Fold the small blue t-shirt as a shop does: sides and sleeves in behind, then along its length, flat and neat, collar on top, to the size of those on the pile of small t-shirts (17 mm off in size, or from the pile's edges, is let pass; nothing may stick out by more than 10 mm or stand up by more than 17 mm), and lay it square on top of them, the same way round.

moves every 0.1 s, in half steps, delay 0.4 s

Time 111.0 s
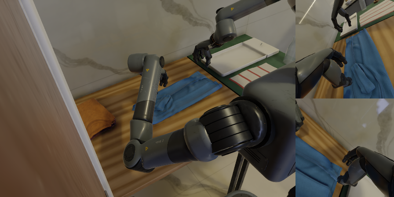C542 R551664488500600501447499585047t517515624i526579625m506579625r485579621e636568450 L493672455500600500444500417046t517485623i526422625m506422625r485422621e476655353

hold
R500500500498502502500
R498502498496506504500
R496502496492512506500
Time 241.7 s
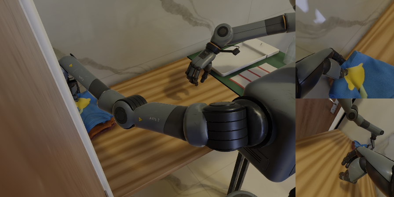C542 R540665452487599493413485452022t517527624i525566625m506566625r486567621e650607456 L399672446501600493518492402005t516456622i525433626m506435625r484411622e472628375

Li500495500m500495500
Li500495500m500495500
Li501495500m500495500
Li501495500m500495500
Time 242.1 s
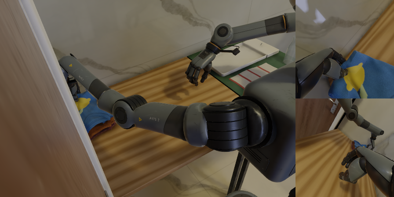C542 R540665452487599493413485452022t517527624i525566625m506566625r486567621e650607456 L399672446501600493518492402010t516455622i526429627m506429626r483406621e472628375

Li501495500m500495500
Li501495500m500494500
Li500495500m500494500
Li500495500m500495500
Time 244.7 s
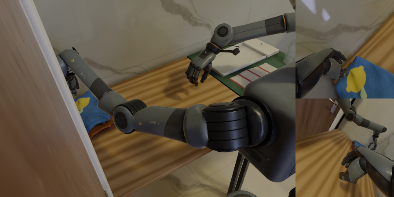C542 R540665452487599493413485452022t517527624i525566625m506566625r486567621e650607456 L400663446502600494528494404032t516454621i528406625m506406625r483406621e472631373

L521484509498480500500
L525486512498480498500
L527488514498482498500
L529490514498482500500
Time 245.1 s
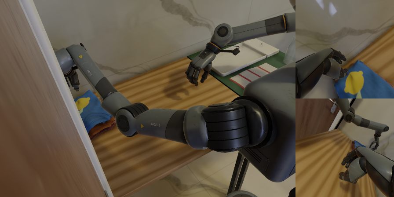C542 R540665452487599493413485452022t517527624i525566625m506566625r486567621e650607456 L403658448503600494541493409032t516454621i528406625m506406625r483406621e473634372

L531492514498480500500
L527496512498484498500
L514500507
L502500502500498500500
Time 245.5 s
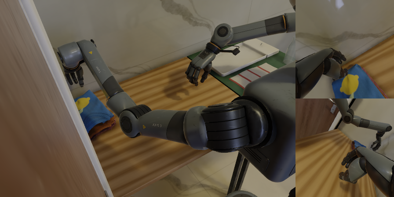C542 R540665452487599493413485452022t517527624i525566625m506566625r486567621e650607456 L409656451505600493555491417032t516454621i528406625m506406625r483406621e475637373

hold
hold
L497510480t500528503i499513500m500513500r501513500
L492520459502502502500t501533503i499507500m500508500r501508500
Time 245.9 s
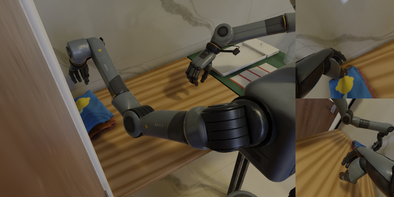C542 R540665452487599493413485452022t517527624i525566625m506566625r486567621e650607456 L413655453506600493562490422032t516454621i528406625m506406625r483406621e477640375

L489526453504502504500t501540502i500499500m500499500r500499500
L489524457506500502500t500530500i501488500m500488500r499488500
L490524463504500502500t500524499i502484500m500484500r499484500
L492524467504500502500t500515498m500488499r499488500
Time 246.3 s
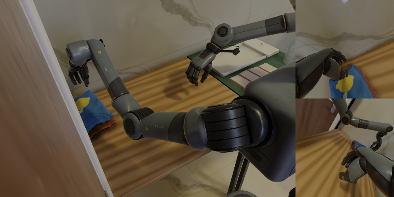C542 R540665453487599493413485452022t517527624i525566625m506566625r486567621e650607456 L413656450506600493562491422037t516466623i527413625m506412625r484412621e477641374

L492524469504500502500i501494499
L494524474504502502500m500497500
L495522480504502502500
L497520484504500502500
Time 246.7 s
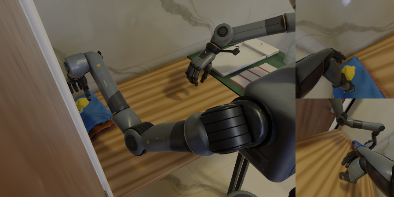C542 R540665452487599493413485452022t517527624i525566625m506566625r486567621e650607456 L410662441503600496562495422089t517505624i529399625m506400625r483400621e478649365

L499522490502500502500
L500520496
L500520498
L500520498
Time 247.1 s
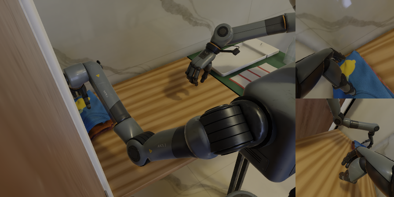C542 R540665452487599493413485452022t517527624i525566625m506566625r486567621e650607456 L409667436501600500561499421096t517510623i529399625m506396625r482396621e479654359

L500518498
L500518498
L500518500
L500516500
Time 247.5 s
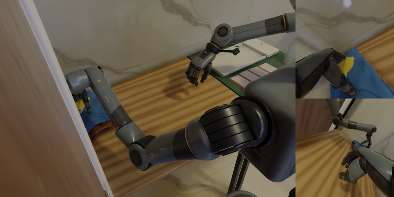C542 R540665452487599493413485452022t517527624i525566625m506566625r486567621e650607456 L409671435500600500561500421096t517510623i529399625m506396625r482396621e480657357

L500510500
hold
hold
hold
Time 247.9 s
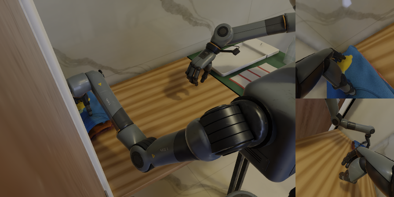C542 R540665452487599493413485452022t517527624i525566625m506566625r486567621e650607456 L409675435500600500561500421096t517510623i529398625m506396625r482396621e481658356

L500502500i500497499
L500506500
L500508500
L500508500i500498499
L500508500
L500508500t500501500
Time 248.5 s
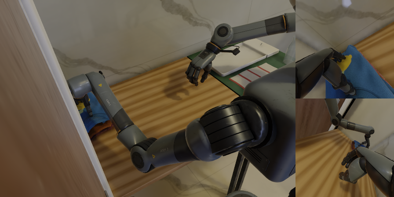C542 R540665452487599493413485452022t517527624i525566625m506566625r486567621e650607456 L409676435500600500561500421096t517510623i529398625m506396625r482396621e482659356

hold
Li500496499
hold
hold
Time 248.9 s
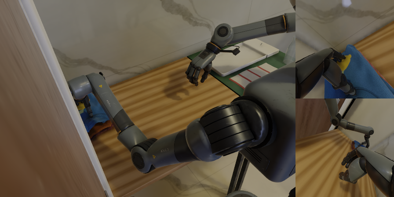C542 R540665452487599493413485452022t517527624i525566625m506566625r486567621e650607456 L409678435500600500561500421096t517510623i529398625m506396625r482396621e482659356

Li500497499
hold
hold
L502504498i500499500
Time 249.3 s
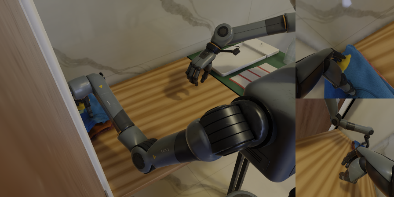C542 R540665452487599493413485452022t517527624i525566625m506566625r486567621e650607456 L409678435500600501561501421096t517510623i529397624m506396625r482396621e482659355

L502502496t500500499i500501500
L502502494
L504504494t500500499
L504502494t500499500i500502501
Lt501497501m500501500
L502502498t501495502i500504502
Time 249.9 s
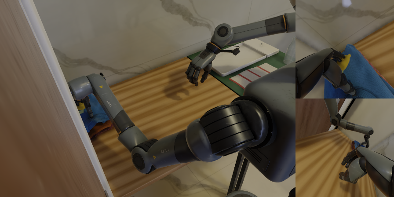C542 R540665452487599493413485452022t517527624i525566625m506566625r486567621e650607456 L409678434500600501561501421096t517510623i529394623m506396625r482396621e482659355

L502502498i500505502
Lt500497501
Lt500499500
Li500504501
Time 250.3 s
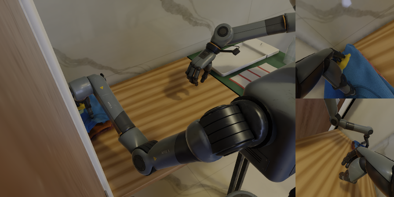C542 R540665452487599493413485452022t517527624i525566625m506566625r486567621e650607456 L410678433500600501561501421096t517509622i529393623m506395625r482396621e483660354

hold
L502502498
L502502496
L504504494i500499500
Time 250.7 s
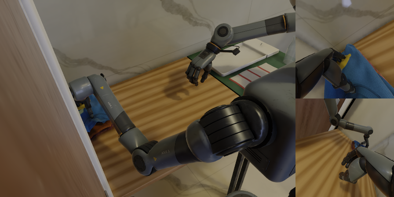C542 R540665452487599493413485452022t517527624i525566625m506566625r486567621e650607456 L410678433500600501561501421093t517506623i529396624m506396625r482396621e483660354

L504504494i500498500
L504502494i500498499
L504502494i500499500
hold
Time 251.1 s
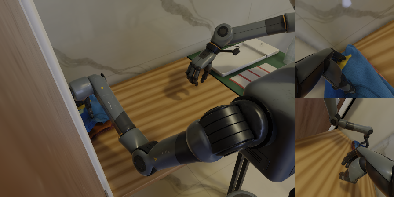C542 R540665452487599493413485452022t517527624i525566625m506566625r486567621e650607456 L410678433500600501561501421091t517506623i528400625m506396625r482396621e483661354

Li500498499
hold
hold
hold
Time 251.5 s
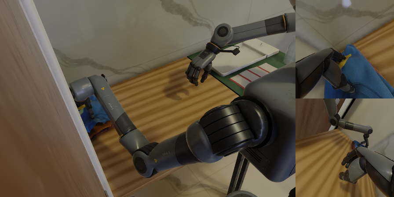C542 R540665452487599493413485452022t517527624i525566625m506566625r486567621e650607456 L411678432500600501561501421092t517505623i529398625m506396625r482396621e483661353

L500494500
L500486500i500498499
L500482500t500503500
L500480498t500504500
L500478498t500504500
L500478500i500497499
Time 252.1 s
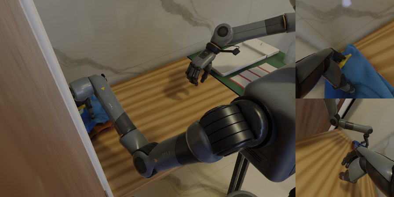C542 R540665452487599493413485452022t517527624i525566625m506566625r486567621e650607456 L411677432500600500561500421091t517505623i529399625m506396625r482396621e483661353

L500480498
L502478494
L511476487
L517476479
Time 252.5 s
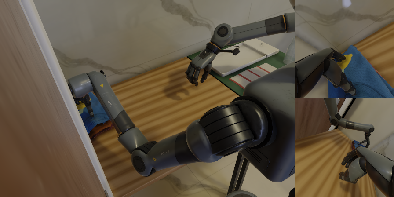C542 R540665452487599493413485452022t517527624i525566625m506566625r486567621e650607456 L411673432500600500561500421095t517509623i528400625m506396625r482396621e482660353

L520484473
L522492471
L526498469
L528504466
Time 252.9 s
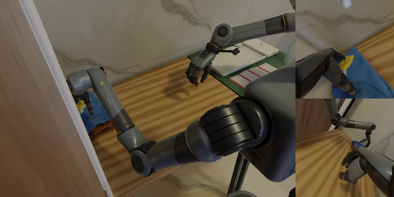C542 R540665452487599493413485452022t517527624i525566625m506566625r486567621e650607456 L413668430500600500561500421096t517510623i528400625m506396625r482396621e481660353

L528508464
L526510464
L522510471
L515512481
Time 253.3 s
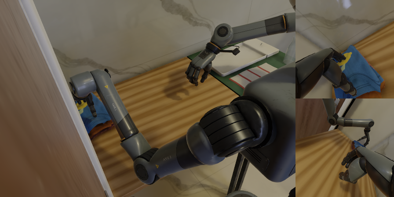C542 R540665452487599493413485452022t517527624i525566625m506566625r486567621e650607456 L418666423500600501561501421096t517510623i528400625m506396625r482396621e484663349

L511516487
L509518489
L506520492
L504522494
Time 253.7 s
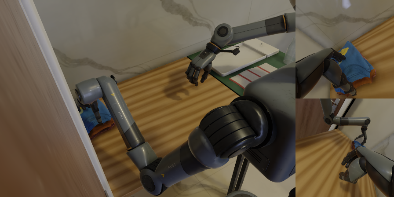C542 R540665452487599493413485452022t517527624i525566625m506566625r486567621e650607456 L423668416500600501561501421096t517510623i528400625m506396625r482396621e488668342

L502520498
L502518498
L500516500
L500514500
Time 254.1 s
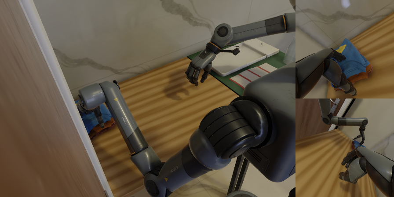C542 R540665452487599493413485452022t517527624i525566625m506566625r486567621e650607456 L425673414500600500561500421096t517510623i528400625m506396625r482396621e491670339

hold
hold
hold
hold
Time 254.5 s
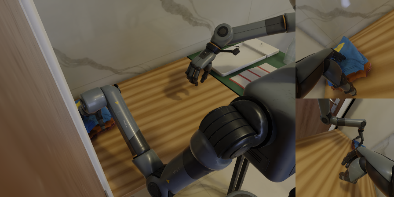C542 R540665452487599493413485452022t517527624i525566625m506566625r486567621e650607456 L425677414500600500561500421096t517510623i528399625m506396625r482396621e492671338

L500504500
L500506500
L500506500
L500506500i500497499
L502506498i500496499
L502504496
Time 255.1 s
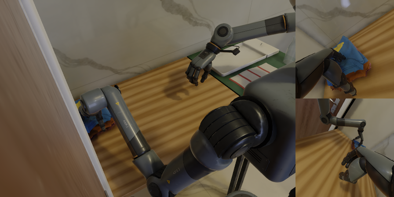C542 R540665452487599493413485452022t517527624i525566625m506566625r486567621e650607456 L425677414500600500561500421096t517510623i529399625m506396625r482396621e493672337

L502504496i500496499
L504504496m500501500
L504504496
L502502494
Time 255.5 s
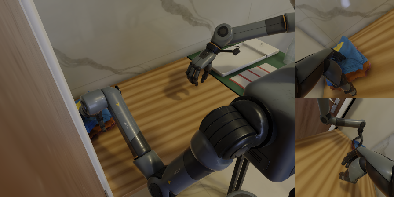C542 R540665452487599493413485452022t517527624i525566625m506566625r486567621e650607456 L425678414500600501561501421096t517510623i529398625m506396624r482396621e493672337

L502502494m500503501
L504502496i500500499
L502502496
Li500501500m500504500
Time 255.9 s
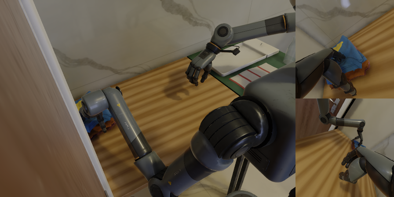C542 R540665452487599493413485452022t517527624i525566625m506566625r486567621e650607456 L426678413499600501561501421096t517510623i529395624m506394624r482396621e494672336

Li500498499
hold
Lr500501500
Li500495498m500502501
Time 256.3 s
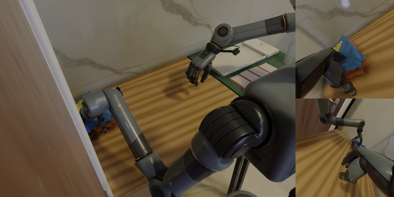C542 R540665452487599493413485452022t517527624i525566625m506566625r486567621e650607456 L427678412500600501561501421096t517510623i529398625m506395625r482396621e494673336

hold
L500496500
L500490500i501495498
L500486500
L500484500i500497499
L500484500i500498500m500499500
L502486500
